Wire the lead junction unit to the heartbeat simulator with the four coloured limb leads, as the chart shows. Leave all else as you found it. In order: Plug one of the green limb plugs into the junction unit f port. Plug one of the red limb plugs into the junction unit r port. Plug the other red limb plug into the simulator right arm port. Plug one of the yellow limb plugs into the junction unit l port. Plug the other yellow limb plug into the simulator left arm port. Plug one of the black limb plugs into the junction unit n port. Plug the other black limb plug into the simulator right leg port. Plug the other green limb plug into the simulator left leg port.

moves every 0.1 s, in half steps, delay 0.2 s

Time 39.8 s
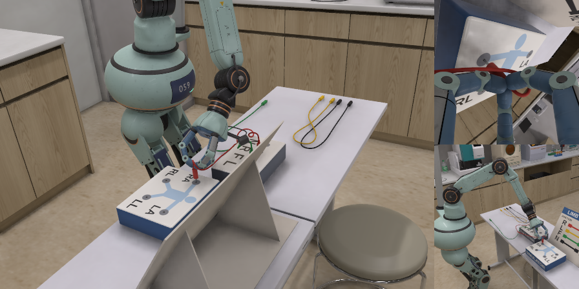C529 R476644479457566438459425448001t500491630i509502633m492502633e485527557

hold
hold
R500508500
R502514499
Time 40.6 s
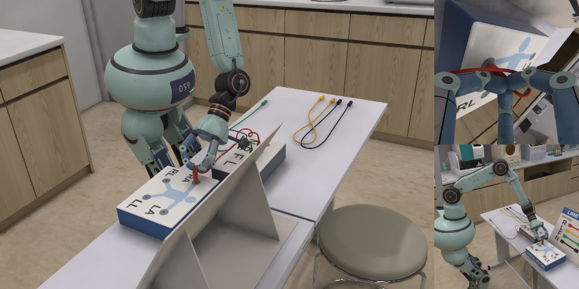C529 R476646480457565438460424449001t500492630i509503633m492503633e486529557

R500518500
hold
hold
R500504500t500501500i489495493m510495493
R500494500t500496501i496499496m503499496
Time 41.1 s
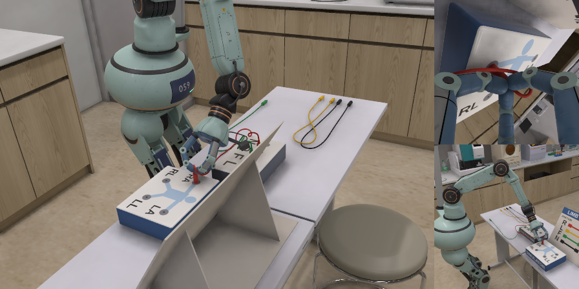C529 R476648480457565437460424449001t500492629i509504633m492504633e486531556

R500490500t500491503i504504499m495504499
R502484504t500490502i507506499m493506499
R508476514t500493502i508507500m492507501
R516470521502500499500i505504501m495503501
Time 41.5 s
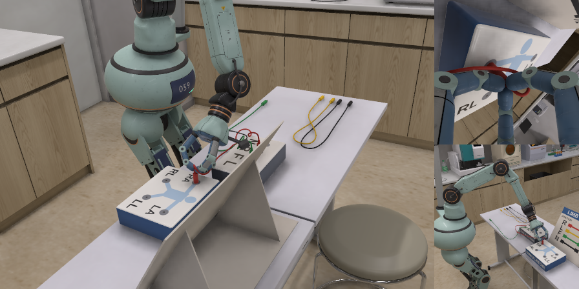C529 R476647480457566438459425448007t500487631i510504632m490505632e486530557

R530460537505500498500
R543454555509500496500
R555462572514500492500
R560478578517500490500
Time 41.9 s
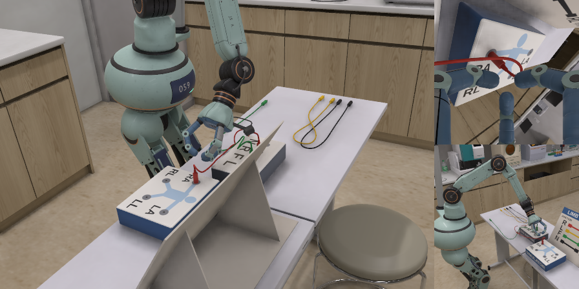C529 R481639486458568439459427446020t500482633i516509633m484509633e487523561

R563490581519500489500
R566496582520498486500
R566498582522498486500
R565498585522500486500
